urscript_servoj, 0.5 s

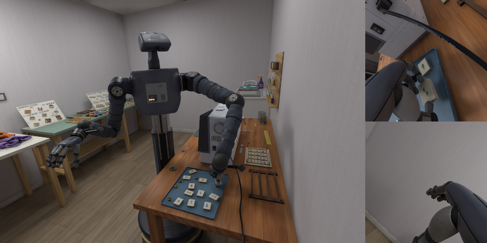R joints -20 17 28 132 23 -50 4, 449 -410 267, 52 -11 -85, 83 -17 53, 96, tips 15 -12 123, 21 106 124, 4 106 125, -13 107 122, -28 104 102. L joints 72 34 -124 72 -71 77 11, 401 277 27, -5 -15 -99, 95 -32 0, 24, tips 17 -20 106, 17 -74 107, 6 -44 69, -9 -40 61, -21 -39 55. Torso joints 785. Base. Camera 1184 30 644, -95 10 -30, 13 99 -7
servoj([-0.3421, 0.3035, 0.4868, 2.3011, 0.4091, -0.8667, 0.0623]) # right
rq_move(0) # right
set_thumb([0.015, -0.012, 0.123]) # right
set_index([0.021, 0.106, 0.124]) # right
set_middle([0.004, 0.106, 0.125]) # right
set_ring([-0.013, 0.107, 0.122]) # right
set_little([-0.028, 0.104, 0.102]) # right
servoj([1.2516, 0.5865, -2.1593, 1.2493, -1.2332, 1.3378, 0.1859]) # left
rq_move(191) # left
set_thumb([0.017, -0.020, 0.106]) # left
set_index([0.017, -0.074, 0.107]) # left
set_middle([0.006, -0.044, 0.069]) # left
set_ring([-0.009, -0.040, 0.061]) # left
set_little([-0.021, -0.039, 0.055]) # left
set_torso([0.785])
set_base([0.000, 0.000, 0.0000])

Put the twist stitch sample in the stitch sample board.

servoj([-0.3415, 0.3022, 0.4856, 2.3024, 0.4068, -0.8680, 0.0624]) # right
servoj([1.5130, 0.7854, -2.1142, 1.5502, -1.2223, 1.5400, 0.2657]) # left
rq_move(230) # left
set_thumb([0.017, -0.028, 0.104]) # left
set_index([0.018, -0.067, 0.105]) # left
set_middle([0.006, -0.044, 0.063]) # left
set_ring([-0.009, -0.041, 0.057]) # left
set_little([-0.021, -0.041, 0.051]) # left
set_base([0.000, 0.000, -0.0001])
